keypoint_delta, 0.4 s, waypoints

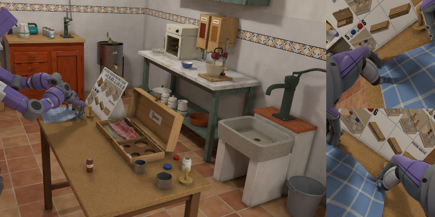R -489 862 2035, -1 100 0, 88 1 47, 0, tips 17 34 124, 21 46 124, 4 47 125, -13 47 121. L -576 860 2195, -1 100 -1, -88 -2 -47, 40, tips 15 -18 125, 22 -74 126, 3 -74 125, -13 -76 122. Base. Camera 877, 3 35 93, 100 -8 0

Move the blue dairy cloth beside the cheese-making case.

R500505499500501500500501500t502531486i497483491m501490494r500500500 L501493500489500495508500505t500504500i500494499m500494500r501497499 B500500500
